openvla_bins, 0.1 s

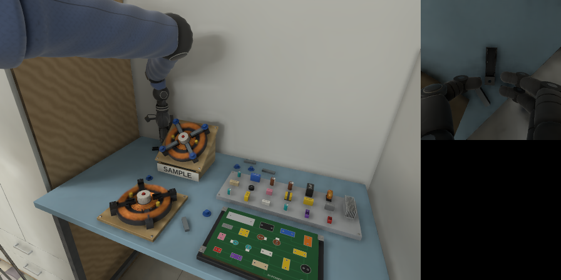R -233 21 1228, -2 90 43, -18 -42 89, 33, tips 0 -28 159, 15 27 160, -15 27 160. Base. Camera 583, 1 -90 -44

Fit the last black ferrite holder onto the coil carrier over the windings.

128 130 129 128 128 128 55 128 128 128 128 128 128 128 128 128 128 128 128
